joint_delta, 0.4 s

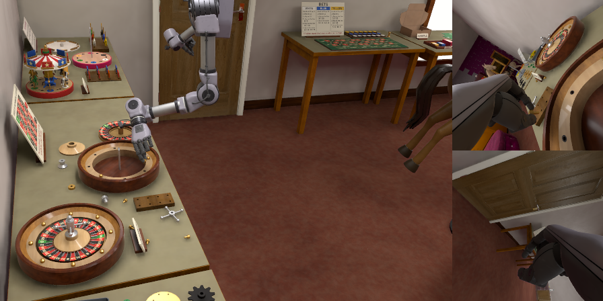R joints -39 55 84 15 -96 99, 39 -720 190, -67 -5 -74, -16 -96 22, 10, tips 15 29 124, 22 64 126, 5 44 74, -11 40 66, -27 38 59. L joints -10 8 84 -48 -94 89, 265 473 127, -34 31 -89, -6 -95 -31, 1, tips 15 -35 125, 21 -58 126, 5 -44 66, -12 -42 59, -28 -40 53. Torso joints 658. Base. Camera 157 2008 1078, -12 -85 -50, -99 9 9

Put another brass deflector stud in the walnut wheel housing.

R499499501499500501501t500500500i501500500m500500500r500500500l500500500 L500501500501500500499t501494498i500506498m500500500r500500500l500500500 B506479499
